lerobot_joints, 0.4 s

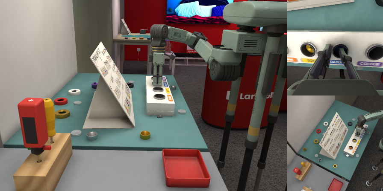R joints 85 102 -66 132 117 -95 51, 534 -72 76, 0 8 -100, 0 -100 -8, 27. Torso joints 605. Base. Camera 613 1077 413, -1 -94 -34, -100 0 3
{"j1.pos": 85.1, "j2.pos": 101.6, "j3.pos": -66.4, "j4.pos": 131.8, "j5.pos": 117.5, "j6.pos": -95.5, "j7.pos": 51.4, "grip.pos": 22, "t1.pos": 604.8, "forward.pos": 0.0, "left.pos": 0.0, "turn_left.pos": 0.0}

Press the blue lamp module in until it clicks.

{"j1.pos": 85.1, "j2.pos": 101.5, "j3.pos": -66.1, "j4.pos": 131.5, "j5.pos": 118.1, "j6.pos": -95.6, "j7.pos": 51.3, "grip.pos": 22, "t1.pos": 603.9, "forward.pos": 0.0, "left.pos": 0.0, "turn_left.pos": 0.0}
